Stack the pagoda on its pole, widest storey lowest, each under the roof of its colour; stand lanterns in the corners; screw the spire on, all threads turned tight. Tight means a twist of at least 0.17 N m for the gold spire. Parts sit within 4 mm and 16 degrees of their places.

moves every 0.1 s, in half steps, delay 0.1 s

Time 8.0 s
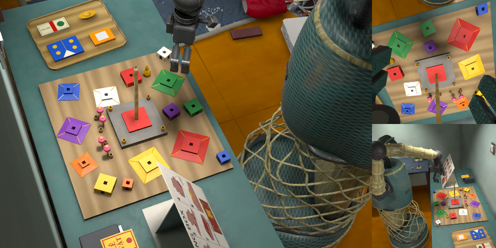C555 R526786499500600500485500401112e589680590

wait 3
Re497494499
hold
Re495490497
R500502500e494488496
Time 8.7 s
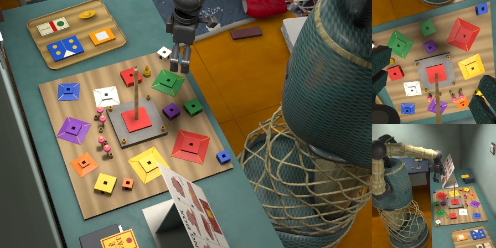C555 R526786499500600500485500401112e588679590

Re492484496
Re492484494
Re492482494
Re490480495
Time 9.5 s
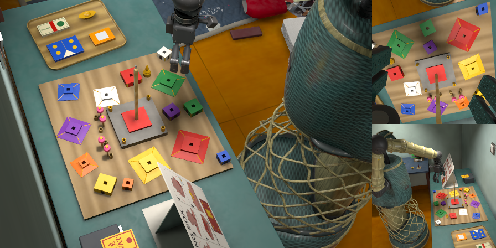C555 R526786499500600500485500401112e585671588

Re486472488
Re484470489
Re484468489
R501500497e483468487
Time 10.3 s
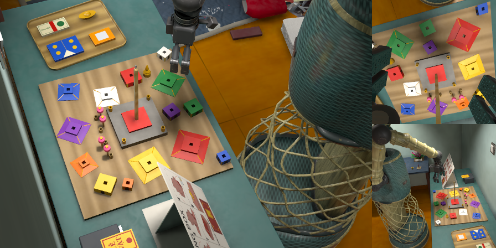C555 R526786499500600500485500401112e577658582

Re482468483
Re481468481
R500500500e481470481
Re481470481
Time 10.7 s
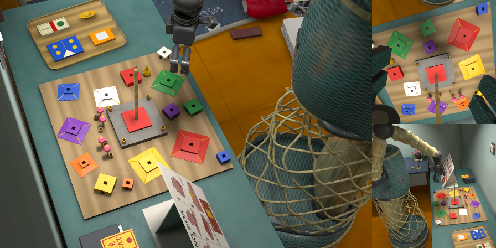C555 R526786499500600500485500401112e573651579

R500500500e482470478
Re482472478
Re481472481
Re481472479
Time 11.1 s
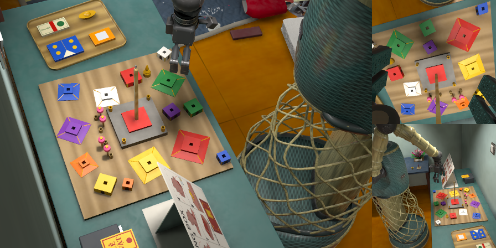C555 R526786499500600500485500401112e569645574

Re482472476
Re482474478
Re482474478
Re482474476
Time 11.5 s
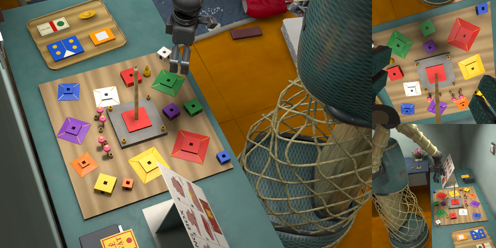C555 R526786499501600500485500401112e565639570

Re482474476
Re481476475
Re481476475
Re483476474
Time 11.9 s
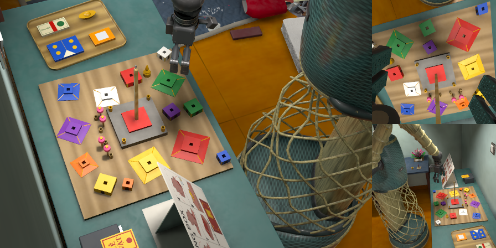C555 R526786499501600500485500401112e560633565

Re483478474
Re484482478
Re487484481
Re490486482
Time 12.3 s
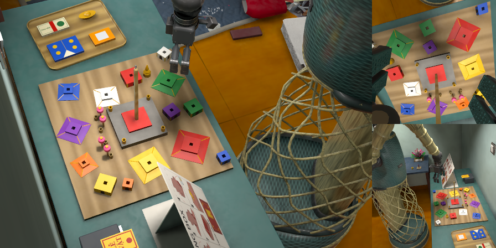C555 R526786499501600500485500401112e556629560

Re493488484
Re493488485
Re492490488
Re494490489
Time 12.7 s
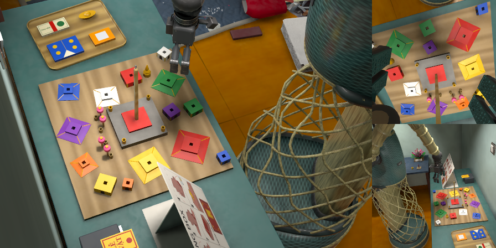C555 R526786499501600500485500401112e554626556

Re495492491
hold
R499498498e498494494
Re498496494
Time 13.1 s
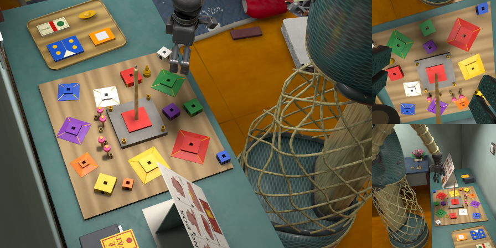C555 R526786499500600500485500401112e553625554

hold
hold
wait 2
R501498502 B500500501
R499498504 B500500503
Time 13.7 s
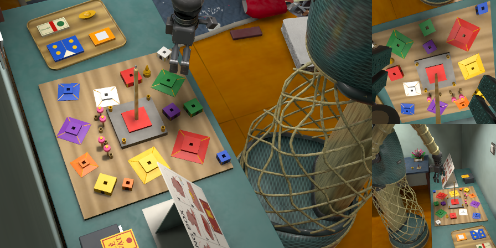C555 R526786499500600500485500401112e553624553

R500498506500502500500 B500500505
R500500506 B500500508
R499500509500502500500 B500500510
R500500513500502500500 B500500512
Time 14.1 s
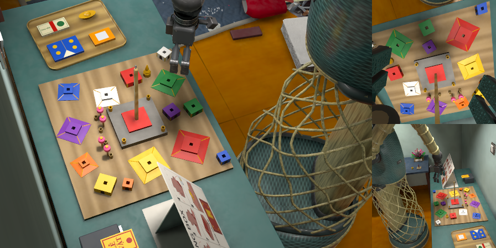C555 R526786498500600500486500401112e552624553

R499498517500504500500 B500500514
R499498521500504500500 B500500516
R498500526500506500500 B500500517
R497500528500506500500 B500500518
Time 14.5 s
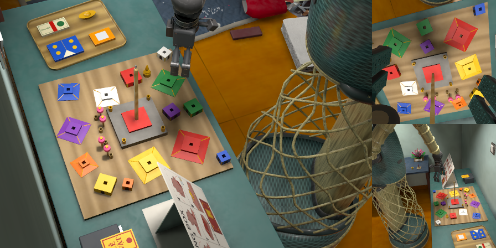C555 R526786497500600500487500401112e551623550

R497500530502506499500 B500500520
R498500532502508499500 B500500521
R497498535500508500500e501492521 B500500522
R496498539500508500500e502492525 B500500523
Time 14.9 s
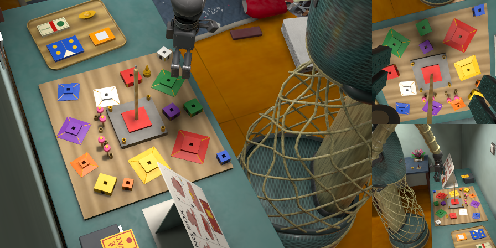C555 R526786495501600500488500401112e549622546

R497500541500508500500e502492520 B500500523
R497500541500510500500e502492520 B500500524
R497500541501510502500e503492522 B500500524
R497500543500508500500e503494522 B500500523
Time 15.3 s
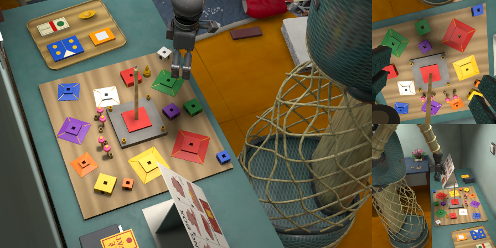C555 R526786495500600500488500401112e546620543

R496500546502510499500e502492520 B500500522
R495500544502510499500 B500500522
R497500541500508500500 B500500522
R496498539500508500500 B500500520
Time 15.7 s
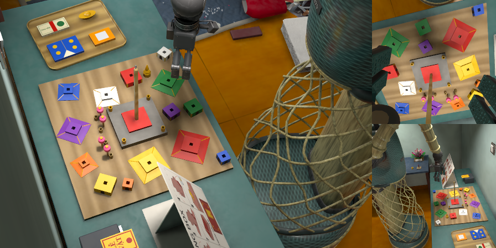C555 R526786495501600500488500401112e545619541

R496498539500508500500 B500500519
R498500539500508500500 B500500518
R499500534500508500500 B500500516
R498500532502508499500 B500500514
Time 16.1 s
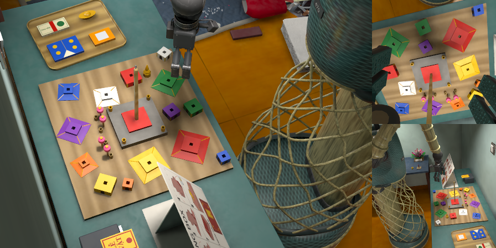C555 R526786496501600500488500401112e544617538

R497500530502506499500 B500500512
R498500526501506502500 B500500510
R499500521 B500500508
R500500519500504500500e497498516 B500500506
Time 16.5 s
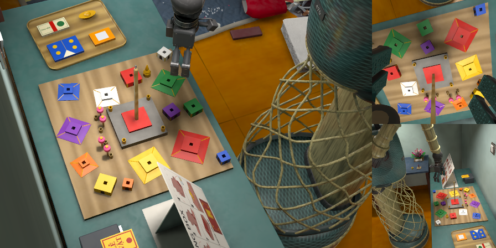C555 R526786497500600500487500401112e543616536

R499498515 B500500504
R498500513500504500500
R499500509
R500498506
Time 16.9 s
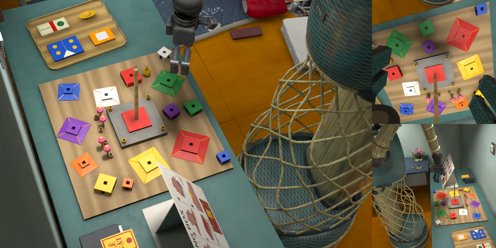C555 R526786499500600500485500401112e543615537

hold
R501500502
hold
hold
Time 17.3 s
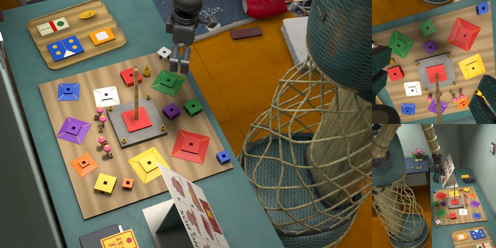C555 R526786500500600500485500401112e543615538

hold
R496508506499510498500
R491516511498520494500
R486524515497528490500
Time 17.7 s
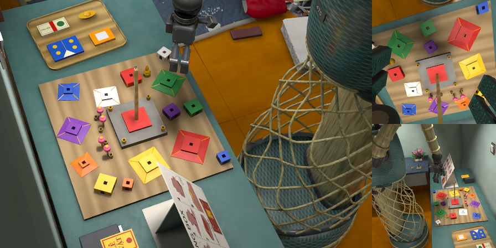C555 R526787501501600500482500402112e542616538

R481530519497534490500
R481530519497536490500
R483530518497536490500
R483530518495536491500
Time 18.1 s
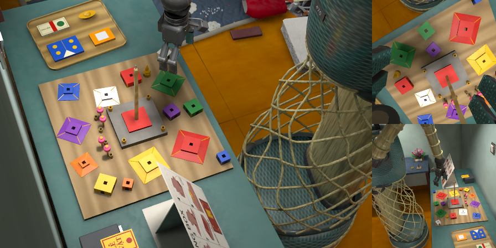C555 R522793504507600496459500409112e534622546

R483530518493538492464
R481530519493538492500e466540557
R481530519493536492500e467540559
R483530518493536492500
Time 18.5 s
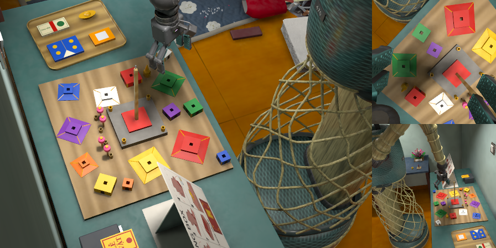C555 R518799508512599489435500424102e526630556

R480530517491536492500
R482530516490534495500
R483528518490536495500
R483528518490538495500
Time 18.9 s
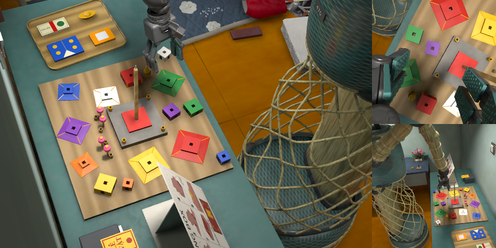C555 R514806512514597479417500445076e520639568

R481530519491536497500
R481530519491536497500
R480530517491536497500
R482530516489536499500
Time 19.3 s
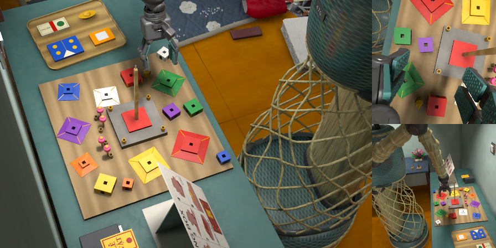C555 R509813516510595469404500471076e517647580

R482528516489536499500
R481530519489536499500
R480530517490536501500
R481530519488538502500
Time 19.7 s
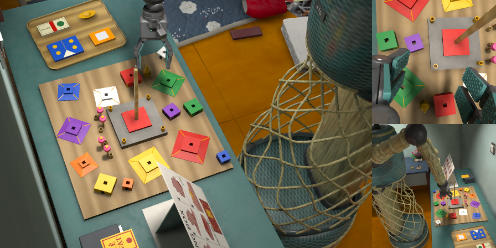C555 R505819520501592460400500498076e515657592

R481528519488538502500
R481530519489536504500
R480530517490536503500e500548546
R479530519490536503500e502548544
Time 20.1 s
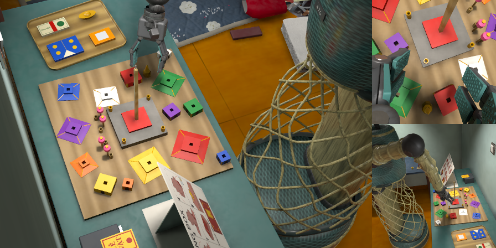C555 R501826524488588454403500526076e515668604

R481528519489536506500e503552547
R481528519490538508500e504556545
R481530519492538507500
R481530519492536507500
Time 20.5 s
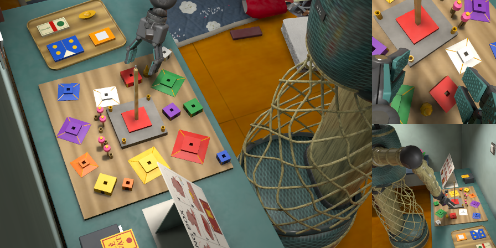C555 R496833528472584453415500552076e515679614

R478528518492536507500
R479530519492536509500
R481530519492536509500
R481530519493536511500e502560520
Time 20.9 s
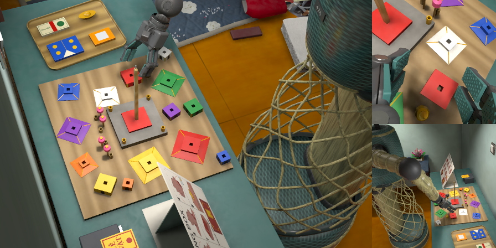C555 R491839533455579459432500574076e516692621

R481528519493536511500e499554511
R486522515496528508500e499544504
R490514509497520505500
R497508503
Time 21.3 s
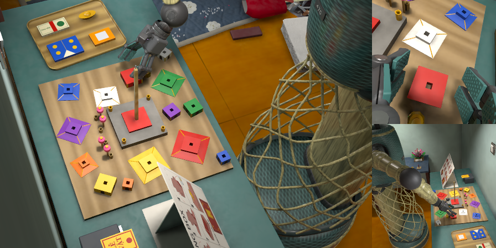C555 R487845537441574468453500588076e516703624

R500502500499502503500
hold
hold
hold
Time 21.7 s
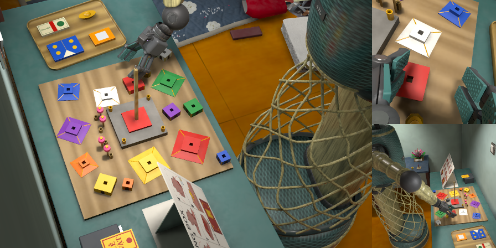C555 R487846538438573470457500590076e517706624

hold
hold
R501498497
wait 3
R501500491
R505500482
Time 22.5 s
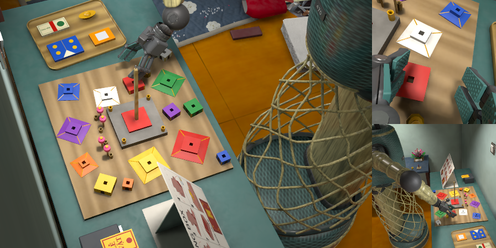C555 R487846537439573470457500590076e517706624

R510500472
R512500467502498499500
R510498472
R506498479
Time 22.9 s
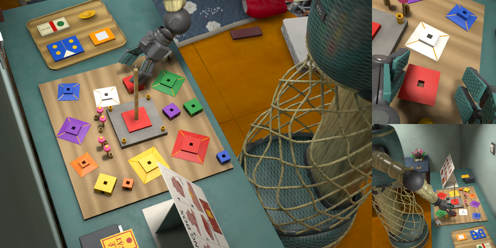C555 R488846532439573470456500590076e514707620

hold
hold
hold
hold
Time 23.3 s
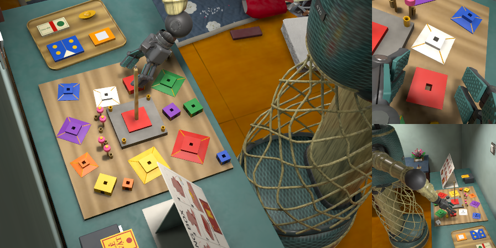C555 R489846529439573470456500590076e513707618

R500508500
R500518500
R500530500
R500534500e496530489
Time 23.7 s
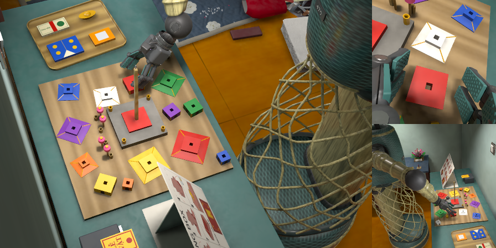C555 R489848530439573470456500590076e513709617

R502528499e497524490
R501518497e498516494
R502508499e499508498
R500500500
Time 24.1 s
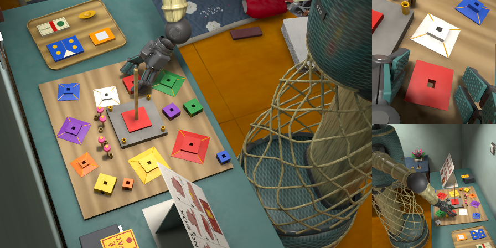C555 R489855529439573470456500590076e512714616

hold
R500498500500500500478
hold
hold
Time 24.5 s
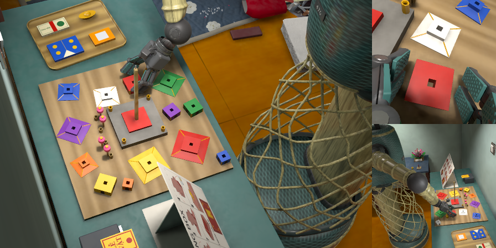C555 R489855530439573470456500590076e512714616

hold
hold
hold
R501484497
R501464497
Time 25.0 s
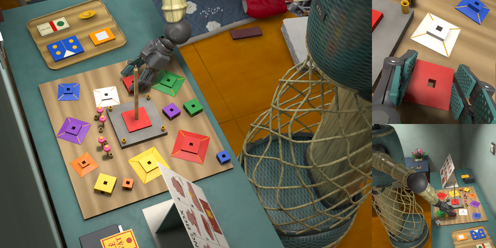C555 R489854530439573470456500590057e512714616

R504436494
R506412487e505426509
R512400479500502500500e504418499
R517400474e504420494
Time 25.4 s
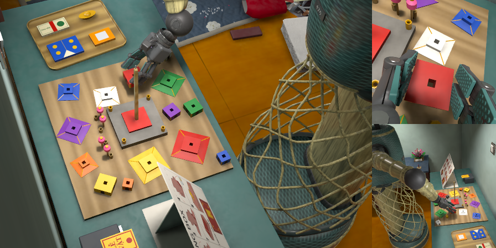C555 R490841528439573470456500590057e513703618

R519402468e505422490
R520402464500502500500e505424482
R523404461e505426477
R524404458500502500500e506426475
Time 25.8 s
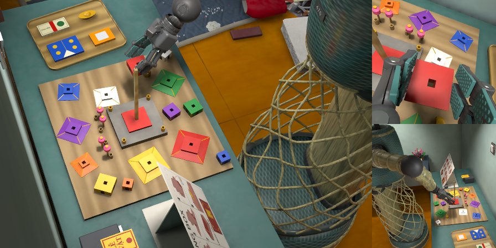C555 R494820522439573471457500590057e515686616

R525408454500502500500e507426468
R524408452500504500500e507426462
R524410450e510426459
R518412446500502500500e510426455
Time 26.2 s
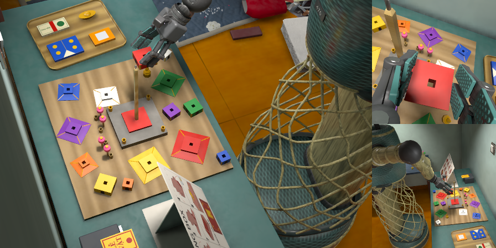C555 R499799513438573472459500591057e516670610

R508420441500504500500e509430451
R495432439e509438442
R474458441500502500500e502458442
R462480447498502501500
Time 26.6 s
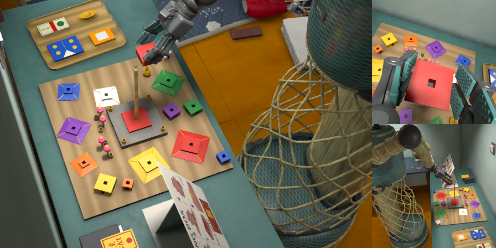C555 R501782501437573474461500592057e518654599

R465498463498502501500
R474502479
R489502491
hold
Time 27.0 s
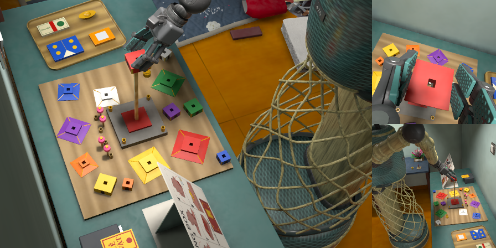C555 R494780492437573474462500593057e517652591

hold
hold
hold
hold
R498508501
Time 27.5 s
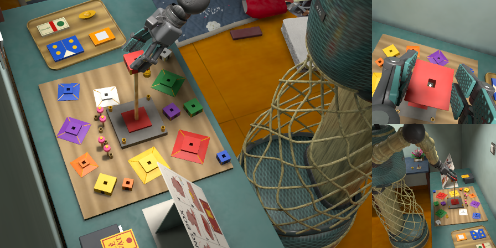C555 R494780492437573474462500593057e517652591

R496518501
R496526501
R498528501
R500528500
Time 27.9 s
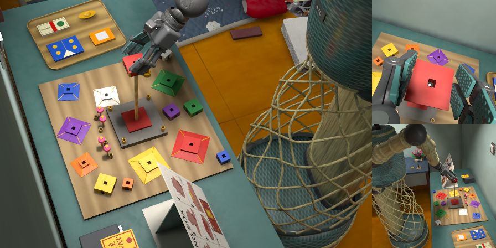C555 R493785492437573474462500593057e515656591

R502532499
R502552499e479542482
R500572500
R500586500
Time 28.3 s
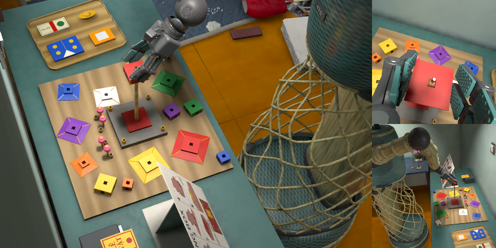C555 R493794492437573474462500593057e512663589

R500592500
R501594502
R503594501e478578478
R501592502e482576472
